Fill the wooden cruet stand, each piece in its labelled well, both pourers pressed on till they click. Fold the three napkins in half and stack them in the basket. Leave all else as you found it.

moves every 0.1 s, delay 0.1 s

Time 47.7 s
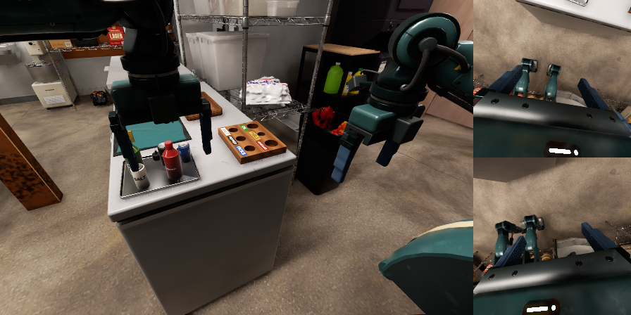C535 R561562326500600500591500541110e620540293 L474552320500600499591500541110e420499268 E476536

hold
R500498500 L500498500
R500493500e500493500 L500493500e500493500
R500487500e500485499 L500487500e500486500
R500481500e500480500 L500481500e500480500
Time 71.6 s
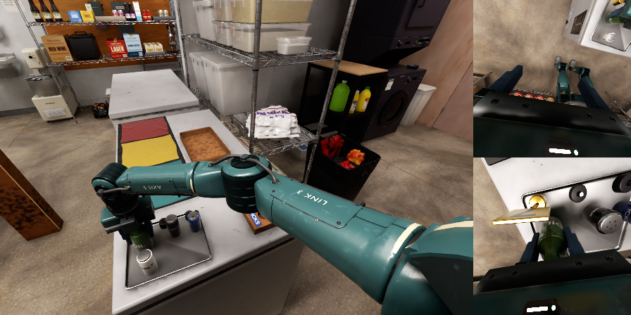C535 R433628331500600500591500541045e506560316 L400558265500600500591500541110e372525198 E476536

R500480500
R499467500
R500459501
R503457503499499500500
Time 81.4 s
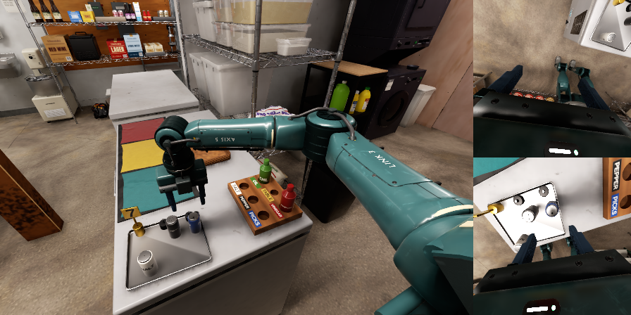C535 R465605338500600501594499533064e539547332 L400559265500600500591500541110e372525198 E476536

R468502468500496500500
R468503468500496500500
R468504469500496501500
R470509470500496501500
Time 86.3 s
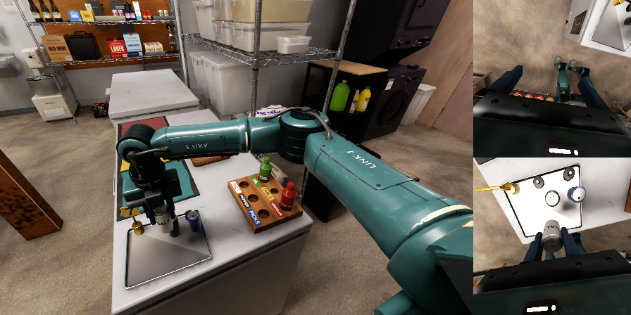C535 R458604333500600500593500538035e534545331 L400558265500600500591500541110e372525198 E476536

R528500533500502500500
R528500533500502500500
R528500533500502500500
R528500533500502500500
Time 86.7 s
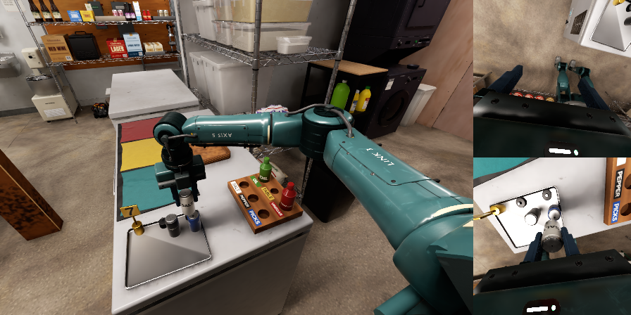C535 R470604347500600500594500535035e544545333 L400558265500600500591500541110e372525198 E476536

R528500533500503500500
R528500532500503499500
R528500533
R528499533501502500500
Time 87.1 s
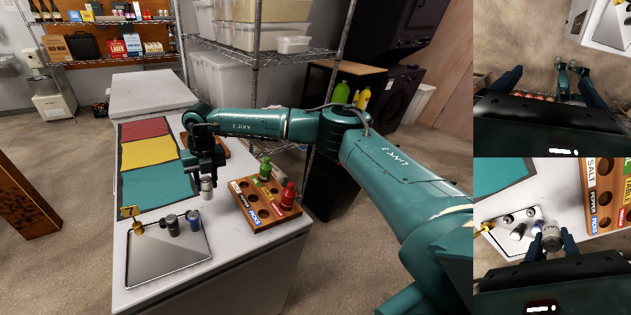C535 R481604361500600500595500532035e551545333 L400558265500600500591500541110e372525198 E476536

R528499533501503500500
R529500533
R529500533500502500500
R528500533500502500500
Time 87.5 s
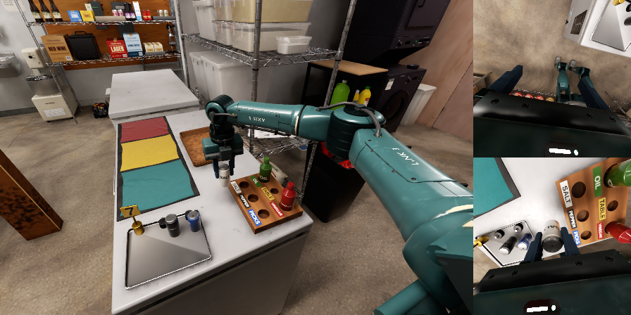C535 R493604375500600500596500529035e556545333 L400558265500600500591500541110e372525198 E476536

R527500533500502500500
R527502532501503500500
R524512527
R519523521500501499500
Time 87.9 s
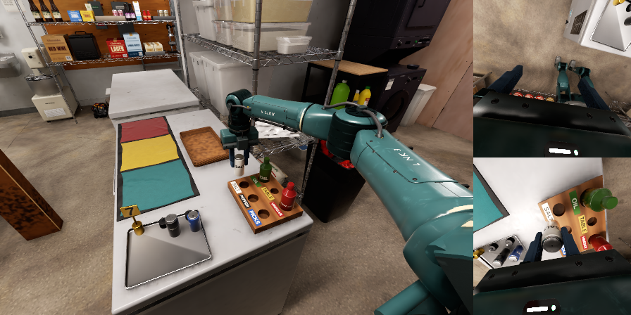C535 R504606389499600500597500525035e556546333 L400558265500600500591500541110e372525198 E476536

R511530512
R504531505
R500525501501500500500
R500517500
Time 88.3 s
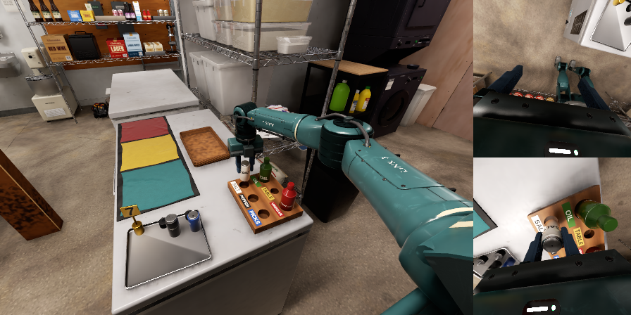C535 R507618392500600500597500525035e552552333 L400558265500600500591500541110e372525198 E476536

R500508500
R500503499
hold
hold
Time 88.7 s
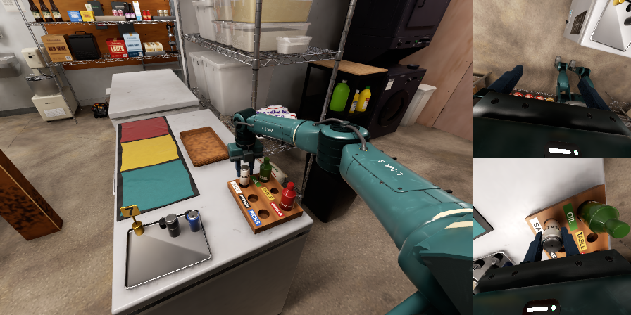C535 R507620392500600500597500525035e552553333 L400558265500600500591500541110e372525198 E476536

R500501500
R500503499
R499504498
R499505499
R500506500
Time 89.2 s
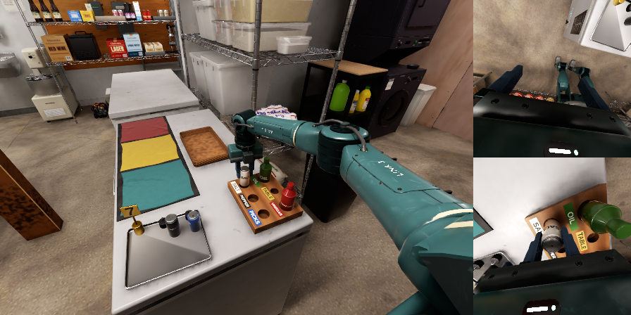C535 R507622391500600500597500525035e552554333 L400558265500600500591500541110e372525198 E476536

R500507500
R500506499
R500506499
R500507500
